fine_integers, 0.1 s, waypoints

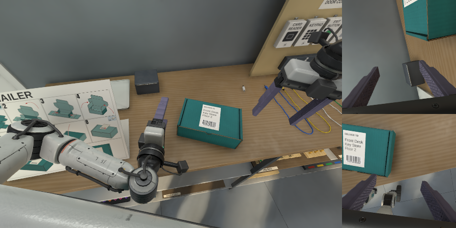R 464 -249 201, 1 9 -100, -9 -99 -9, 100. L 462 94 146, 98 3 -20, -20 2 -98, 90. Base. Head 10 52. Camera 144 13 554, 61 11 -79, 17 -98 0
46372,-24922,20061,-30528,1366,-90,9964,46197,9364,14620,-13525,13506,-10670,8968,0,0,0,1742,9084

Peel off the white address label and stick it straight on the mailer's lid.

45983,-27061,20046,-30470,1369,9,9964,46098,9339,14633,-13581,13453,-10634,8968,14,7,1,1718,9059
